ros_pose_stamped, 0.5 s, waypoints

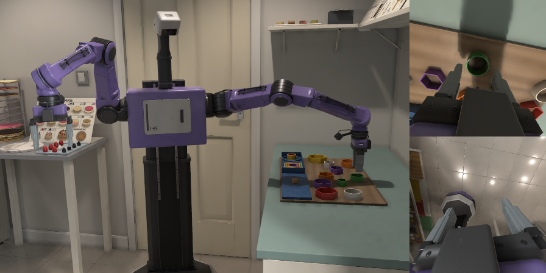R 521 -388 1064, 0 0 -100, 0 -100 0, 94. L 307 778 854, 0 0 -100, 95 -31 0, 61. Camera 1881 -90 1344, -97 14 -20, 14 99 -2
right_pose: {position: {x: 0.5212, y: -0.3884, z: 1.0639}, orientation: {x: 1.000, y: 0.000, z: 0.000, w: 0.000}}
right_gripper: {position: 0.0940}
left_pose: {position: {x: 0.3072, y: 0.7776, z: 0.8536}, orientation: {x: -0.809, y: -0.588, z: 0.001, w: 0.002}}
left_gripper: {position: 0.0605}

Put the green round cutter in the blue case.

right_pose: {position: {x: 0.5212, y: -0.3886, z: 1.0638}, orientation: {x: 1.000, y: 0.000, z: 0.000, w: 0.000}}
left_pose: {position: {x: 0.3072, y: 0.7778, z: 0.8143}, orientation: {x: -0.808, y: -0.589, z: -0.002, w: -0.002}}
